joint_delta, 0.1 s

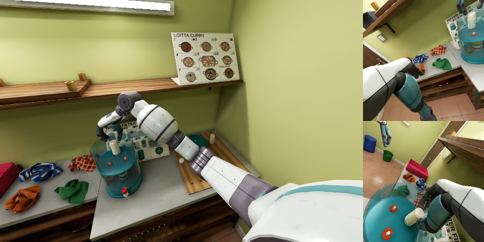R joints 61 19 -30 87 57 -82 -25, 796 -45 314, 12 4 -99, 50 86 9, 44, tips 21 26 153, 34 90 154, 9 90 154. L joints 22 64 -8 129 50 -81 38, 550 371 286, 0 0 -100, -100 0 0, 119, tips 21 13 152, 30 -130 154, 6 -130 154. Torso joints 558. Base. Head -33 31. Camera 119 -49 761, 72 -47 -52, -55 -84 0

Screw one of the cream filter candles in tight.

R504494515473535489496501t500500500i500500500m500500500 B500500500
